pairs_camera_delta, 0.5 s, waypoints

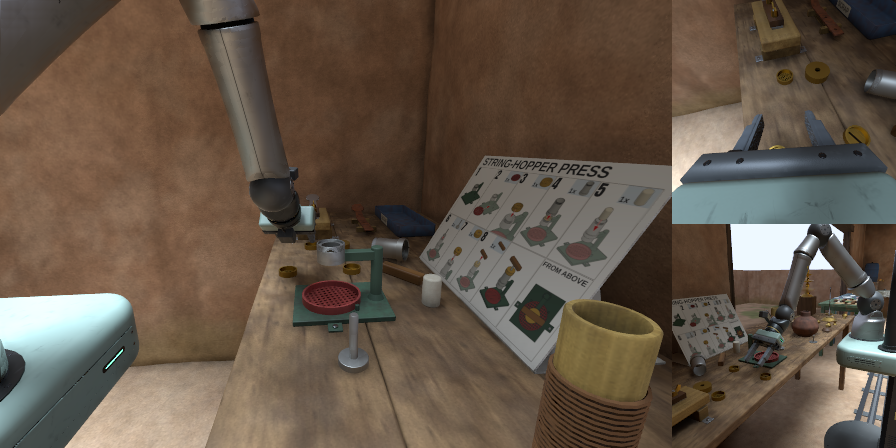R -92 32 736, 8 41 91, 100 0 -9, 59. Base. Camera 1052, -1 -97 -25

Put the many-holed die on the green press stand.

position x=+19 y=-7 z=+139 rotation rx=+6.6 ry=-0.4 rz=-0.1 grip=+11 | base forward=+0 left=+0 turn_left=+0.0
